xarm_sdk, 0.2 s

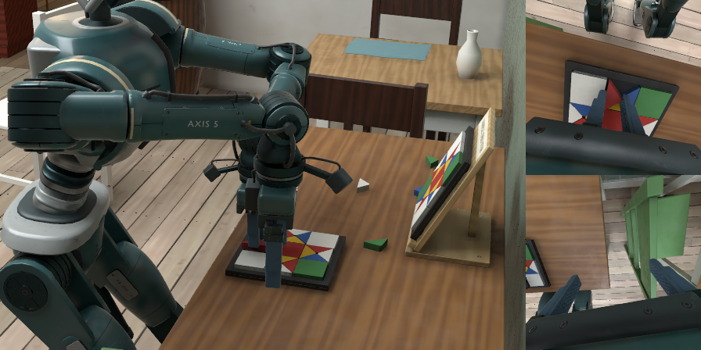R 386 -429 220, 0 0 -100, 0 -100 0, 110. L 323 -57 46, 1 0 -100, 16 99 0, 24. Base. Camera 449 -1470 818, -7 91 -41, 100 9 2
right.set_servo_cartesian([385.7, -428.7, 219.9, 180.0, 0.0, 0.0])
right.set_gripper_position(850)
left.set_servo_cartesian([322.9, -56.7, 46.4, -180.0, 0.5, 170.7])
left.set_gripper_position(184)
base.move(0.0, 0.0, 0.0)

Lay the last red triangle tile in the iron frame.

left.set_servo_cartesian([323.1, -57.2, 43.4, -180.0, 0.6, 170.8])
left.set_gripper_position(149)
base.move(0.1, 0.0, 0.0)
